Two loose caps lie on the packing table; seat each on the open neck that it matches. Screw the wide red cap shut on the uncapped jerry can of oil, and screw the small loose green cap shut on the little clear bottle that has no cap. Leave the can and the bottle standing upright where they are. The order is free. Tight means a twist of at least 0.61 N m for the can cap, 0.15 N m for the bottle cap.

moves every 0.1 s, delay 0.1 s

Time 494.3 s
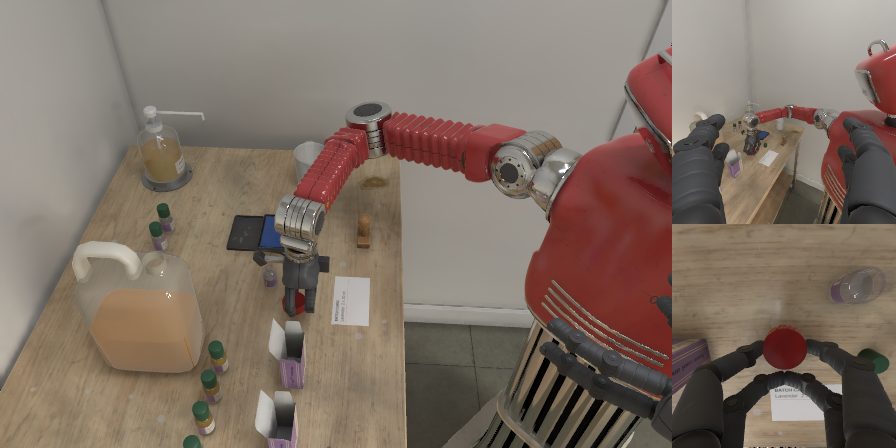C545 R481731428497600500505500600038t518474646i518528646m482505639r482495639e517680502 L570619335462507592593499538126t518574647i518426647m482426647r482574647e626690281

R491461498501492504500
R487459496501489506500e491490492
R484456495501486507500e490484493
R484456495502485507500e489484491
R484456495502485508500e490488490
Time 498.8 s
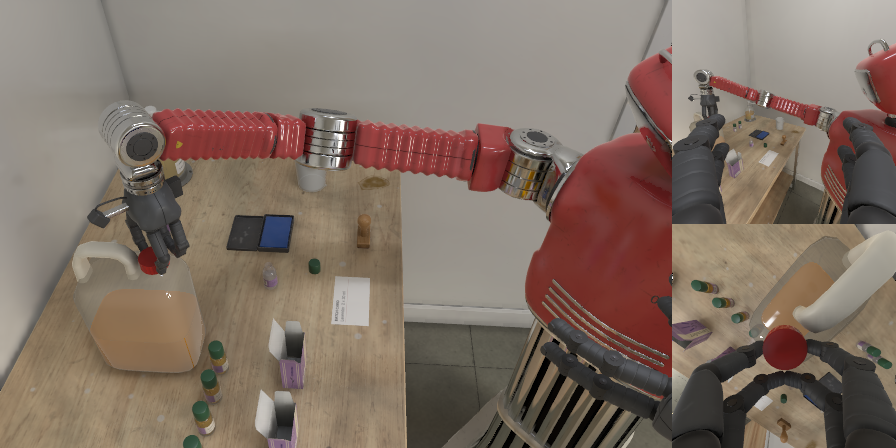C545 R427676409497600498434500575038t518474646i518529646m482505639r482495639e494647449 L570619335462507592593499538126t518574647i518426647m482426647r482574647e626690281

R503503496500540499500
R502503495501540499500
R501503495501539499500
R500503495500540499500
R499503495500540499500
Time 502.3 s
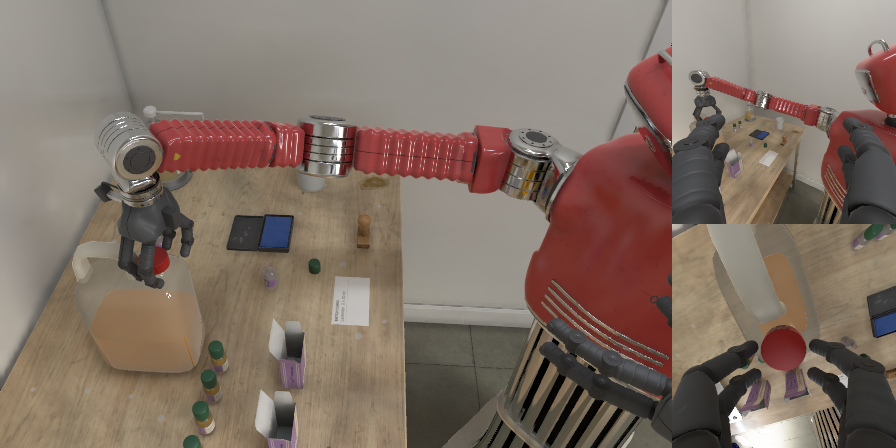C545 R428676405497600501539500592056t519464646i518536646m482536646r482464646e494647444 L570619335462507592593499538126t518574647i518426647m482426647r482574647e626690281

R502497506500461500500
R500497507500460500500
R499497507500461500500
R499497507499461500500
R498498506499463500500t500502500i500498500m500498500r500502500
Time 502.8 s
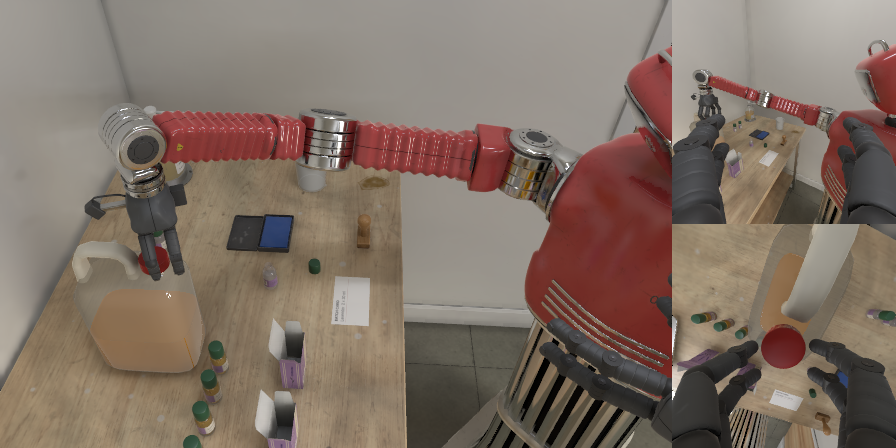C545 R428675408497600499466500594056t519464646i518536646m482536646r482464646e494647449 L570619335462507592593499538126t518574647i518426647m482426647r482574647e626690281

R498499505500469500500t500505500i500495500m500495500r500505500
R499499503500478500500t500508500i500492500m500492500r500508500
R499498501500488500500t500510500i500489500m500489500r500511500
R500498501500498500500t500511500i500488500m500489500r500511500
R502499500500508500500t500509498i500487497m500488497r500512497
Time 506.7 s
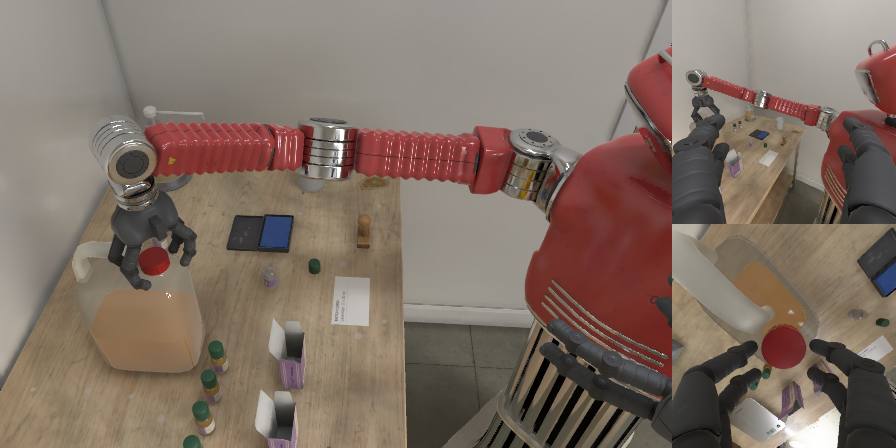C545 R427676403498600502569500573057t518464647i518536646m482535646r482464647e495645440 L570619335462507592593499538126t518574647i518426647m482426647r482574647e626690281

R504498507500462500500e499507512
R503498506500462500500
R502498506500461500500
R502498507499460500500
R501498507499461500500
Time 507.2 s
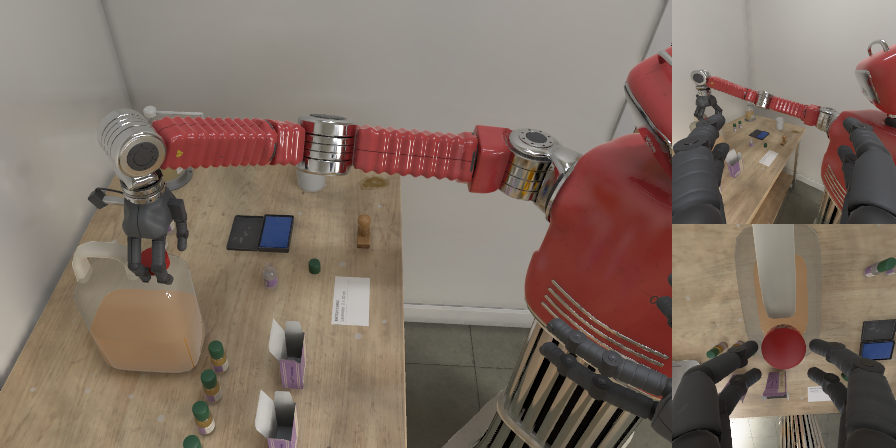C545 R428676406497600500503500600056t518464647i518536646m482536646r482464647e494647446 L570619335462507592593499538126t518574647i518426647m482426647r482574647e626690281

R499498507500462500500
R498498506500461500500
R498498506500462500500t500502500i500498500m500498500r500502500
R498498505500469500500t500505500i500495500m500495500r500505500
R498498504500478500500t500508500i500492500m500492500r500509500
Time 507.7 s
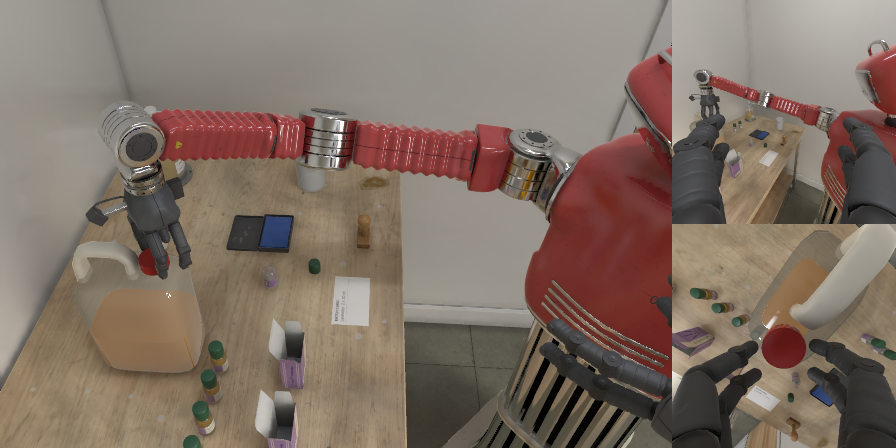C545 R427676409498600498437500577055t518465647i518536646m482535646r482465647e494647449 L570619335462507592593499538126t518574647i518426647m482426647r482574647e626690281

R500499502500488500500t500510500i500489500m500489500r500511500
R501499500500497500500t500511500i500488500m500489500r500511500
R502499500500508500500t500509497i500487496m500488496r500512496
R502499499500518500500t500522491i500467487m500472488r500528487
R503500498500528500500t500534483i500452473m500460476r500540475
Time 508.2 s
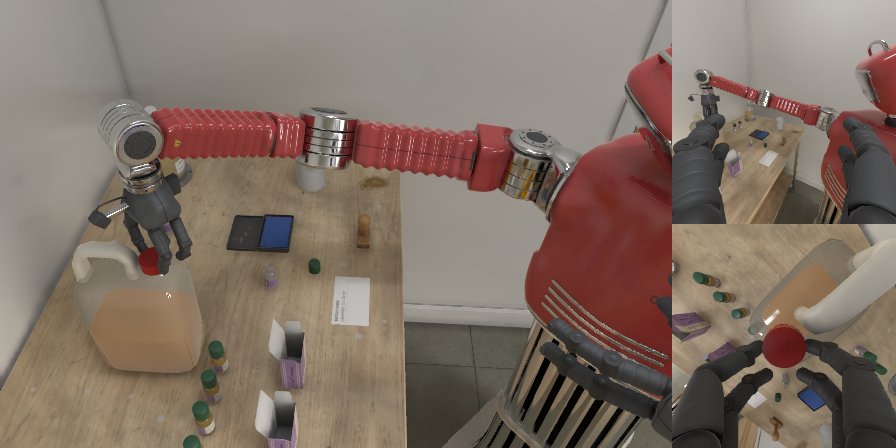C545 R427676410498600498432500573041t518472647i518529647m482519645r482481645e494646449 L570619335462507592593499538126t518574647i518426647m482426647r482574647e626690281

R504499496500535500500t500536483i500452473
R503499495500539500500t500539481i500448470m500474484r500526484
R502499495500539500500m500475485r500525485
R501499495500539500500
R501499495500539500500r500525484
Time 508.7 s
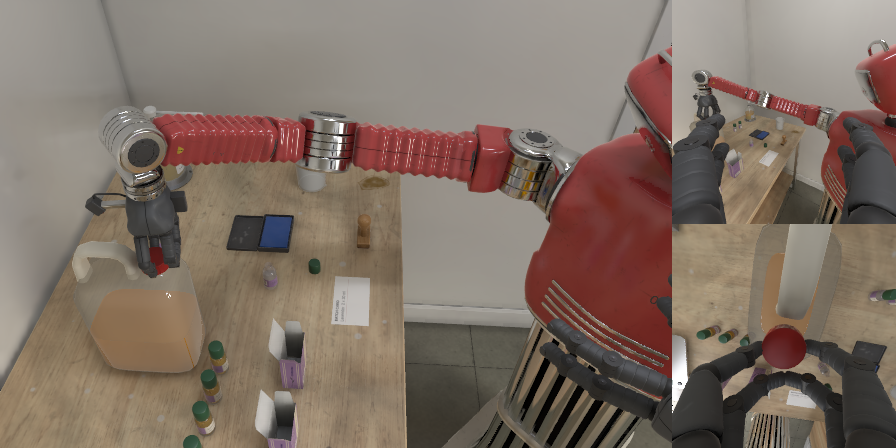C545 R428676407497600499493500600039t518473646i518528646m482505639r482496639e494647448 L570619335462507592593499538126t518574647i518426647m482426647r482574647e626690281

R500499495500539500500
R499499495500539500500
R498499496500539500500
R498499496500538500500
R498499497500531500500
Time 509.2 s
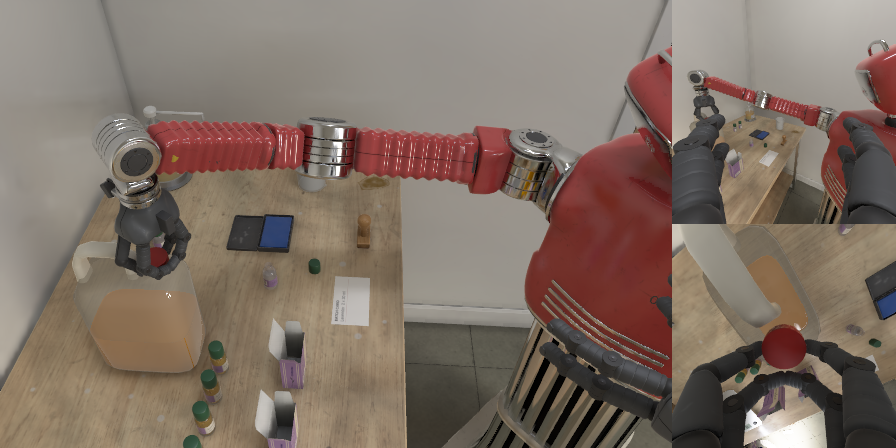C545 R427676404498600501562500579039t518473646i518528646m482505639r482496639e494647443 L570619335462507592593499538126t518574647i518426647m482426647r482574647e626690281

R498499499500522500500
R500499500500512500500
hold
hold
hold
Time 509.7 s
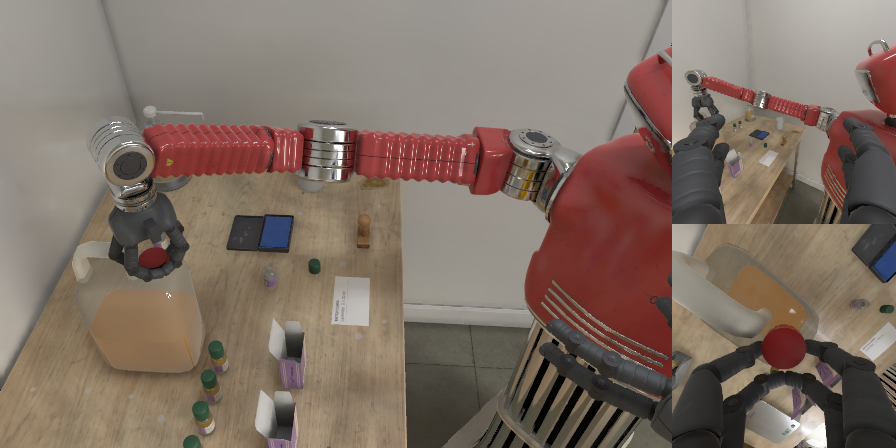C545 R426676403498600502581500559039t518473646i518528646m482505639r482496639e495645439 L570619335462507592593499538126t518574647i518426647m482426647r482574647e626690281

Rt501530488i500459481m500480488r500520488
Rt500511497i500484496m500493497r500507497
Rt500499500i500500501m500500501r500501500
Rm500501500r500500499
Ri500501500r500500499
Rt500501500m500500499r500500499
Rt500498500i500503499m500502500r500498500
Rt500494500i500507500m500511503r500489503
Rt500489500i500510500m500521505r500478506
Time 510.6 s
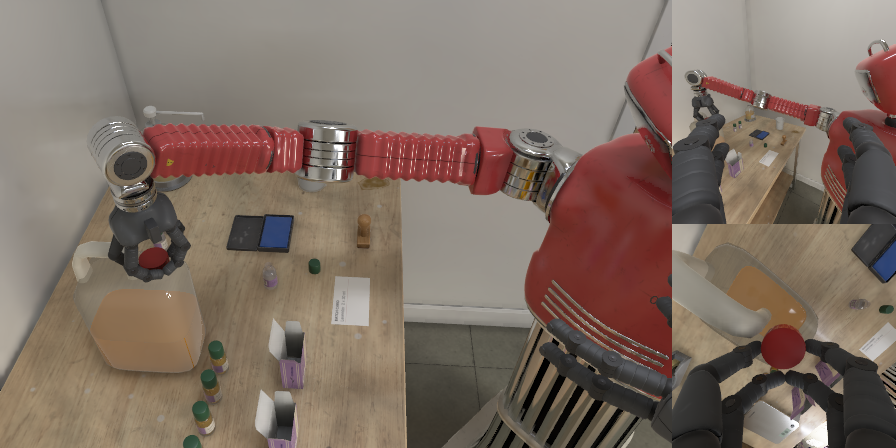C545 R426676403498600502581500559044t518470646i518530647m482508640r482494640e495645439 L570619335462507592593499538126t518574647i518426647m482426647r482574647e626690281

Rt500492500i500507500m500523505r500476506
Rt500497500i500502500m500518503r500481504
Rt500502500i500499500
R501498500500499500500t500503500i500498500m500505501r500494501
R502498501500492500500t500503500i500498500r500497500
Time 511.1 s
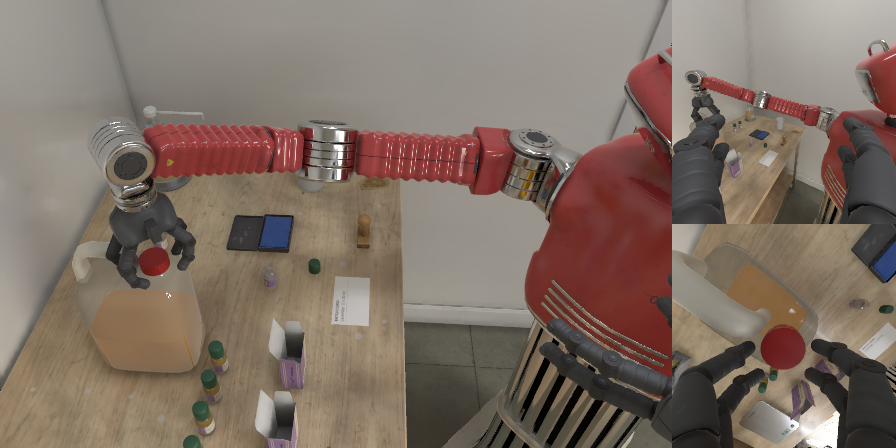C545 R426676403498600502581500559061t518461646i518538647m482533646r482467646e495646439 L570619335462507592593499538126t518574647i518426647m482426647r482574647e626690281

R503498503500483500500
R503499505500473500500m500501500
R504498505500465500500
R504498506500461500500
R503498506500461500500
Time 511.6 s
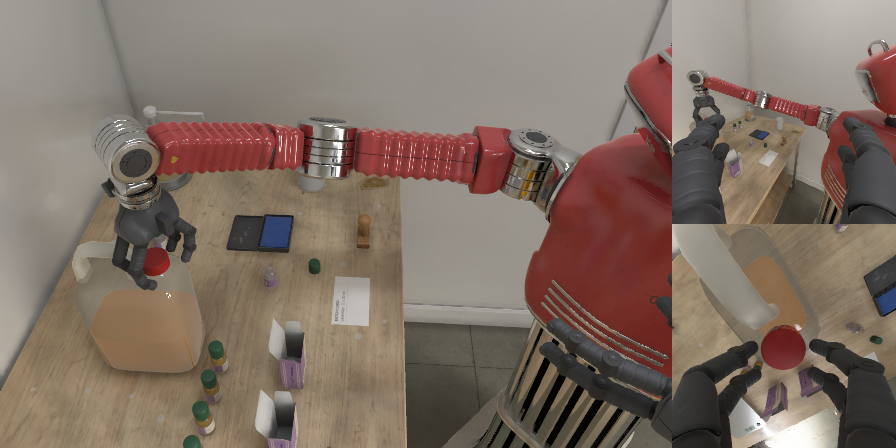C545 R427676404498600502559500581056t518464646i518536647m482536647r482464646e494646443 L570619335462507592593499538126t518574647i518426647m482426647r482574647e626690281

R502498507499461500500
R502498507499461500500
R500498507500461500500
R499498506500461500500
R499498506500461500500
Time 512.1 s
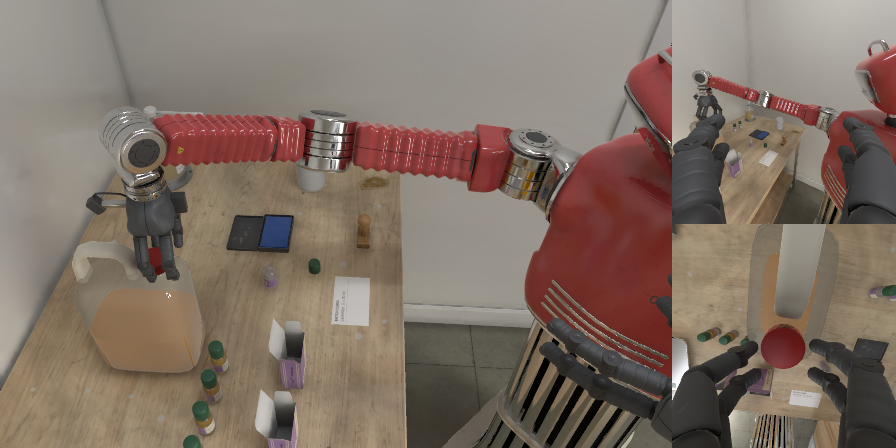C545 R428676407497600499481500598056t518464646i518536647m482536647r482464646e494647448 L570619335462507592593499538126t518574647i518426647m482426647r482574647e626690281

R498498507500463500500t500502500i500498500m500498500r500502500
R498498505500470500500t500505500i500495500m500495500r500505500
R499499503500478500500t500508500i500492500m500491500r500508500
R500499502500488500500t500510500i500489500m500489500r500511500
R500498501500497500500t500511500i500488500m500489500r500511500
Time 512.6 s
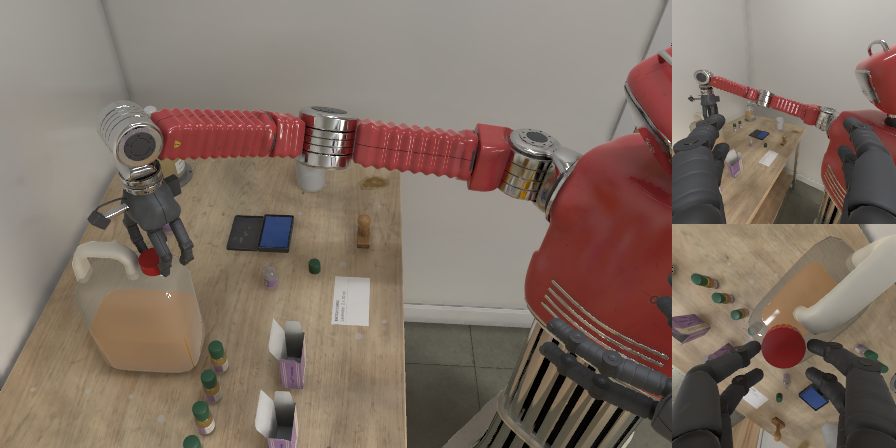C545 R427676410498600498428500570048t518468647i518532647m482532647r482468646e494646449 L570619335462507592593499538126t518574647i518426647m482426647r482574647e626690281

R501498500500508500500t500509498i500486497m500488497r500513497
R503499499500517500500t500523490i500467486m500471487r500528487
R503500497500527500500t501535482i500452472m500459475r500540475
R503499496500536500500t501536482i500451471r500533479
R503498495500539501500t501540481i500449470m500474484r500526485
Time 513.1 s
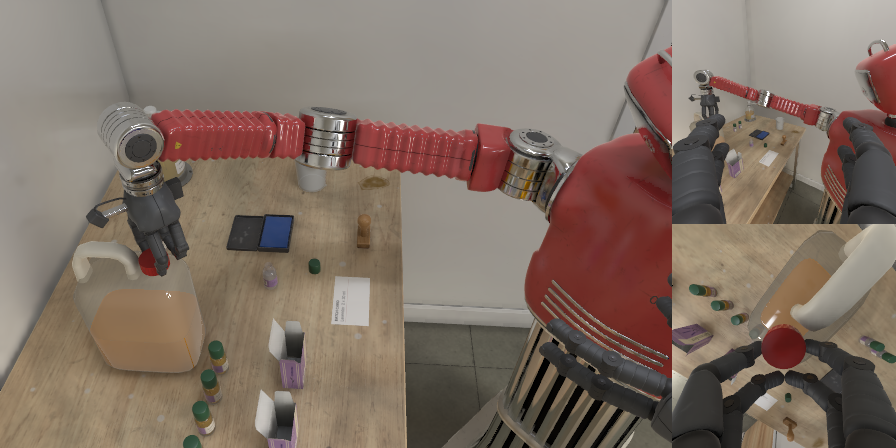C545 R427676409498600498444500583039t518472646i518527646m482505638r482495638e494646449 L570619335462507592593499538126t518574647i518426647m482426647r482574647e626690281

R502498495500539501500m500475485
R501498495500539500500r500525485
R500499495500539500500m500474483
R499499495500539500500e500502489
R498499495500540500500e500501486
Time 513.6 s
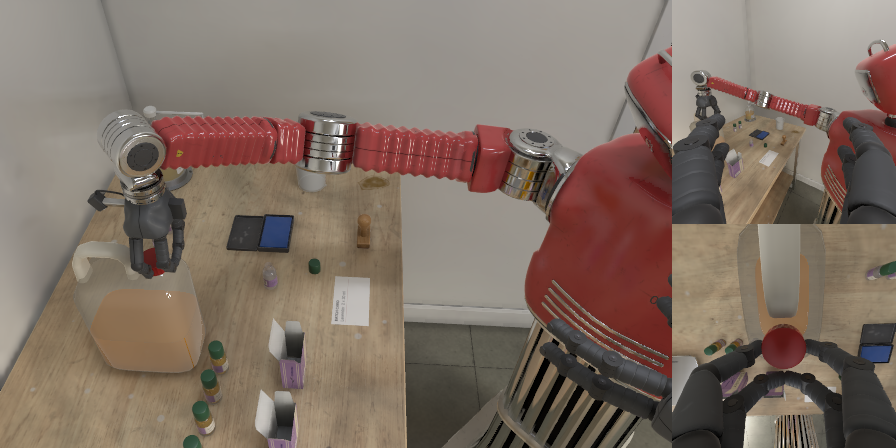C545 R428676406497600501514500599039t519473646i518528646m482505639r482495639e494647447 L570619335462507592593499538126t518574647i518426647m482426647r482574647e626690281

R498499495500539500500
R497499496500538500500
R497499497500531500500
R498499499500523501500
R499499500500512501500
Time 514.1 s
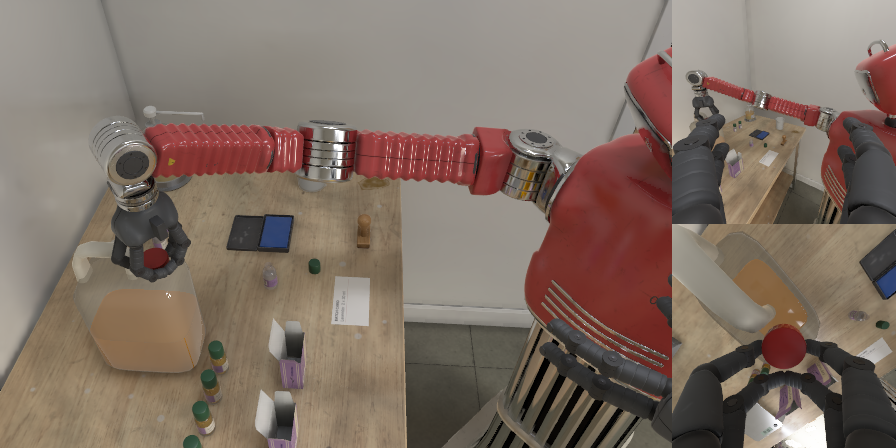C545 R427677403499600502574500567039t519473646i518528646m482505639r482495639e495646440 L570619335462507592593499538126t518574647i518426647m482426647r482574647e626690281

R500499501500504500500
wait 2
Rt500521493i501470490m500486493r500514493
Rt500499500i500499500m500499500r500501500
Ri500500501m500501500r500499500
Ri500501500
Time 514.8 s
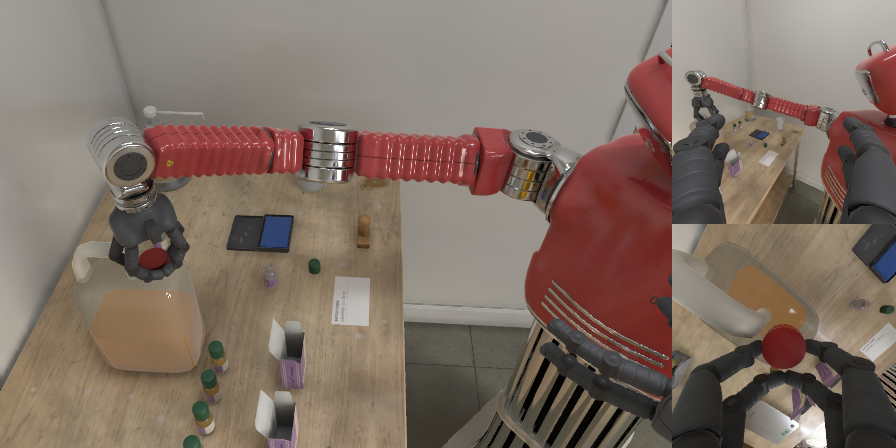C545 R426676403498600502581500559043t519471646i518529647m482507641r482494640e495646439 L570619335462507592593499538126t518574647i518426647m482426647r482574647e626690281

Rt500501500m500500499r500500499
Rt500500499
Rt500496500i500504500m500504501r500496501
Rt500491500i500508499m500517504r500483504
Rt500489500i500510499m500524505r500476505
Rt500494501i500505500m500522505r500477505
Rt500499500i500501500m500514503r500485503
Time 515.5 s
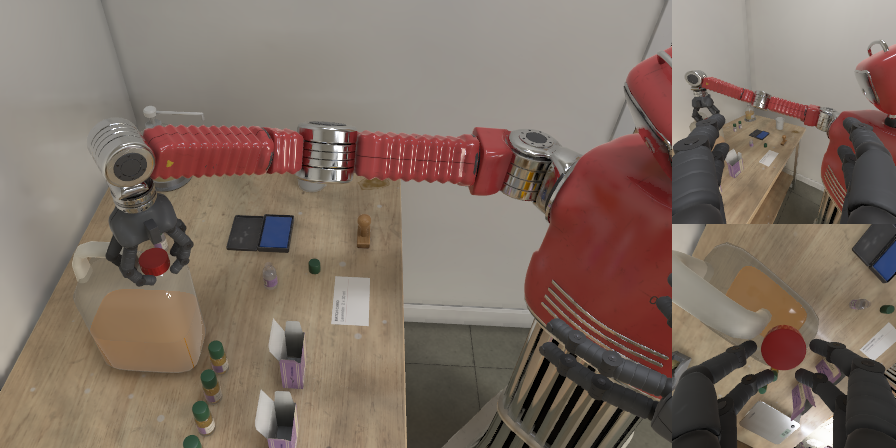C545 R426677403498600502581500559061t519461646i518538646m482525645r482476644e495646439 L570619335462507592593499538126t518574647i518426647m482426647r482574647e626690281

Rt500503500i500498500m500507501
R502498501500495500500t500503500i500497500m500504500r500496501
R503498502500487500500t500503500i500498500
R504499504500478500500
R505498505500468500500
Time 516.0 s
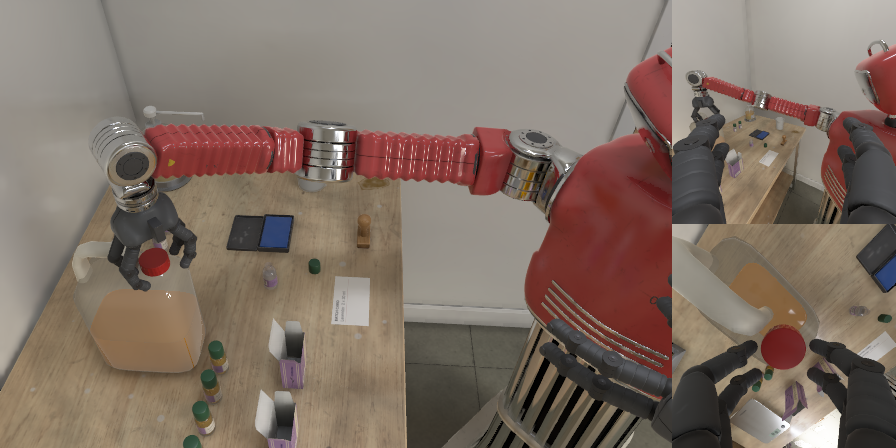C545 R427677403498600502573500569057t519464647i518536646m482535646r482465647e494646440 L570619335462507592593499538126t518574647i518426647m482426647r482574647e626690281

R503498507500463500500
R501499508500461500500
R498499508500462500500t500503500i500497500m500497500r500504500
R494498507500461500500t500505500i500495500m500495500
R492497505499465500500t500508500i500492500m500492500r500508500
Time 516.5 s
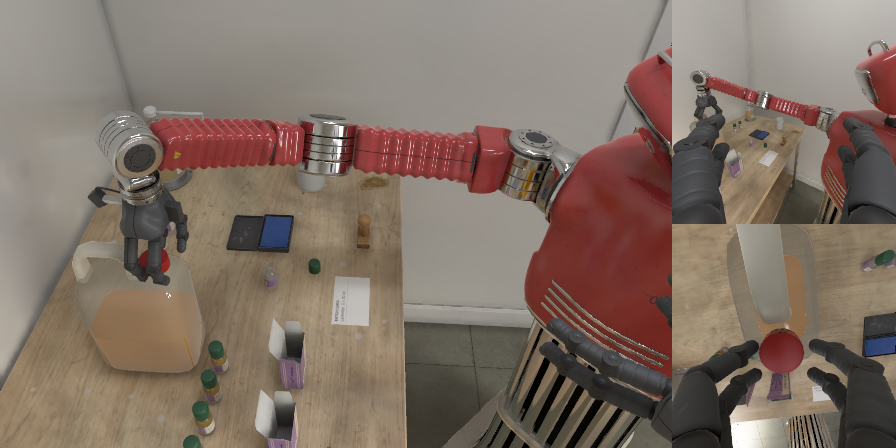C545 R427677407497600501511500599054t519466646i518535646m482535646r482466647e494647446 L570619335462507592593499538126t518574647i518426647m482426647r482574647e626690281

R492498501500473500500t500509500i500490500m500490500r500509500
R494499500500483500500t500511500i500489500m500489500r500511500
R497498500t500503499i500496499m500496499r500505498
Rt500511496i500483494m500483494r500518493
Rt500522490i500468485m500469485r500534483
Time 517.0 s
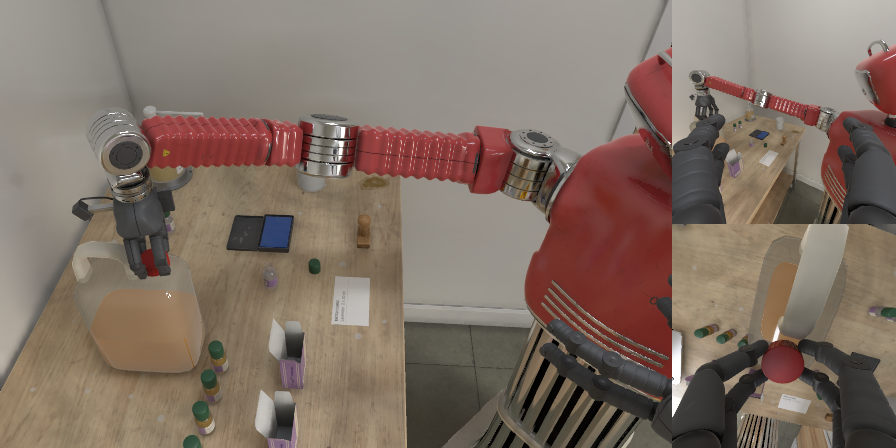C545 R423677407498600499476500597032t519476646i518523646m482523646r482475647e495644441 L570619335462507592593499538126t518574647i518426647m482426647r482574647e626690281

Rt500532484i500458475m500458475r500546472
Rt499530484i500462477
Rt499529485m500461477
R500497502
Ri500462477
R500500502t499528486
R500504502
R499507502
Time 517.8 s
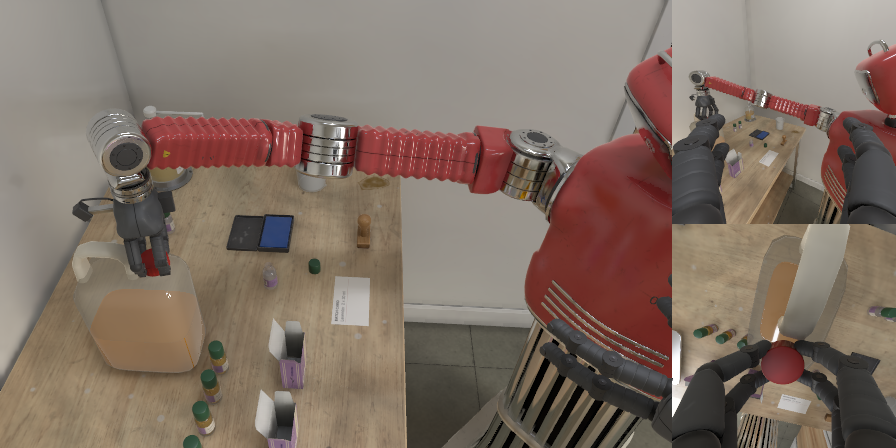C545 R423677407498600499475500597023t519479645i518519644m482520644r482478645e495644441 L570619335462507592593499538126t518574647i518426647m482426647r482574647e626690281

R498511502
R498512501500503500500
R498512501500506500500t499528485m500461477r500543475
R498512501501511499500
R498512501501517499500
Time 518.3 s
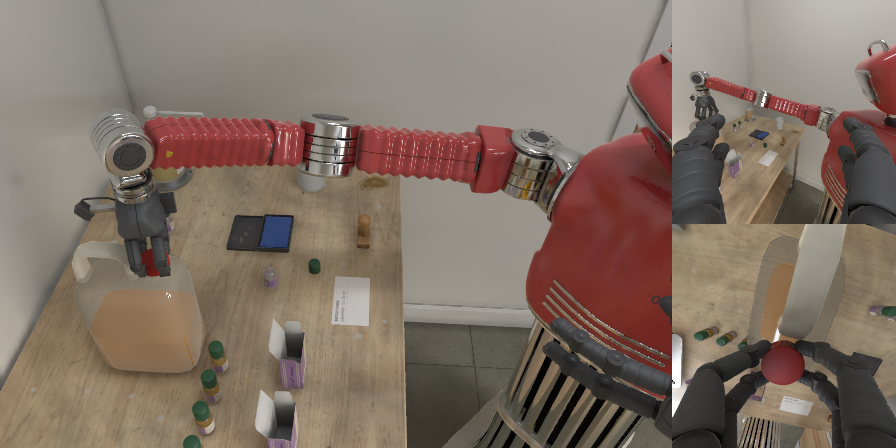C545 R423677407496600499479501598023t519479644i518519644m482520644r482478645e494645442 L571619335462507592593499538126t518574647i518426647m482426647r482574647e626690281

R498512501500520499500
R498512502500521499500
R498512502500522499500
R498512502500522500500
R498512502500520500500
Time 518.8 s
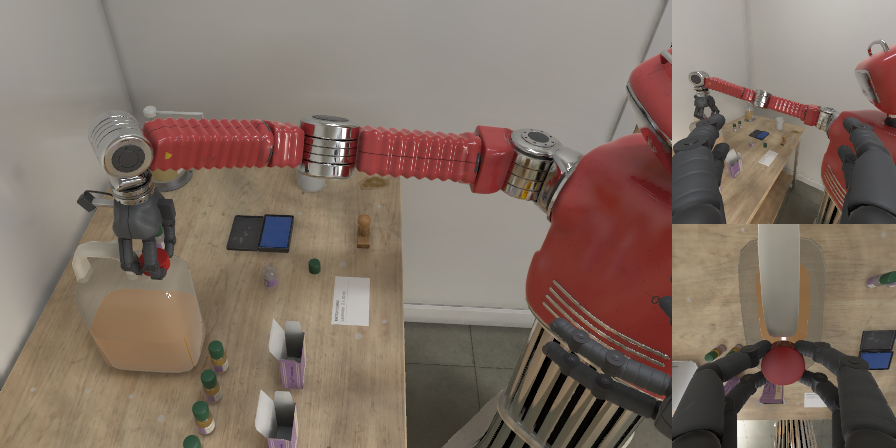C545 R424677407497600500506500600023t519480644i518519644m482520644r482478645e495645441 L571619335462507592593499538126t518574647i518426647m482426647r482574647e626690281

R498512502500517499500
R498512502501513499500
hold
hold
R498512502500504499500
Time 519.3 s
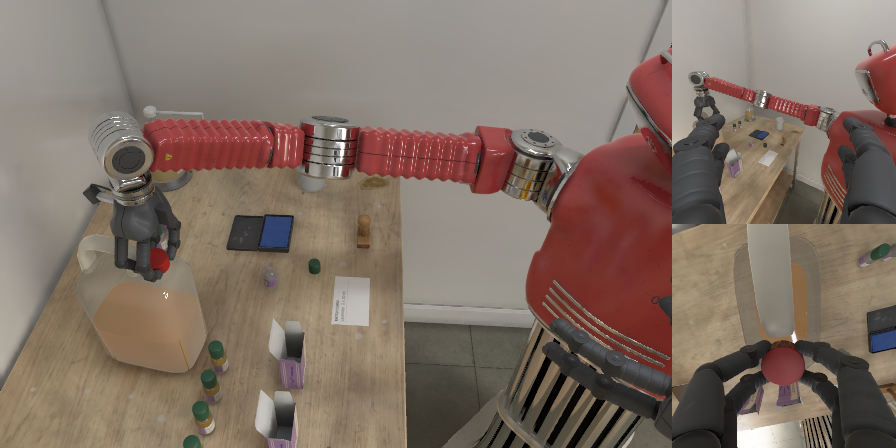C545 R424677407496600501529500596023t519479644i518519644m482520644r482478645e495645441 L571619335462506592593499538126t518574647i518426647m482426647r482574647e626690281

R498512502500505499500
R498512502501507499500
R498512502501508499500
R498512502500508499500
R498511502500508499500
